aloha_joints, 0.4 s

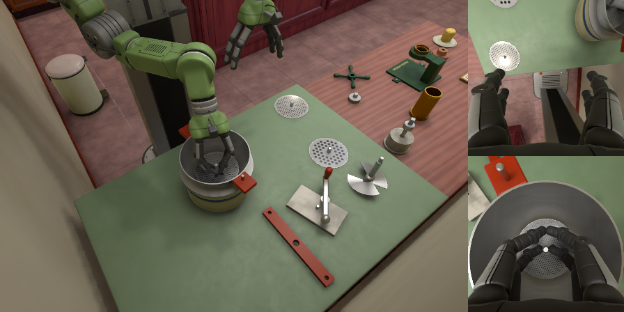R joints -24 -19 52 68 10 -95 156, 539 -78 105, 46 -13 -88, -25 -97 1, 0, tips 18 -6 146, 18 7 146, -18 12 147, -18 -13 146. L joints -4 -61 87 94 126 149 -146, 350 153 235, 11 -12 -99, -3 -99 11, 126, tips 18 74 147, 18 -74 147, -18 -74 147, -18 74 147. Torso joints 793. Base. Camera 930 -243 707, -53 29 -80, 51 86 -3
[-0.063, -1.063, 1.515, 1.644, 2.197, 2.598, -2.546, 1.00, 0.018, 0.074, 0.147, 0.018, -0.074, 0.147, -0.018, -0.074, 0.147, -0.018, 0.074, 0.147, -0.418, -0.336, 0.915, 1.195, 0.181, -1.652, 2.730, 0.00, 0.018, -0.006, 0.146, 0.018, 0.007, 0.146, -0.018, 0.012, 0.147, -0.018, -0.013, 0.146, 0.793, 0.000, 0.000, 0.000]

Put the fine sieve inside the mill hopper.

[-0.063, -1.063, 1.515, 1.643, 2.197, 2.598, -2.546, 1.00, 0.018, 0.074, 0.147, 0.018, -0.074, 0.147, -0.018, -0.074, 0.147, -0.018, 0.074, 0.147, -0.419, -0.327, 0.891, 1.181, 0.163, -1.613, 2.725, 0.00, 0.018, -0.004, 0.145, 0.018, 0.004, 0.145, -0.018, 0.006, 0.145, -0.018, -0.008, 0.145, 0.793, 0.000, 0.000, 0.000]
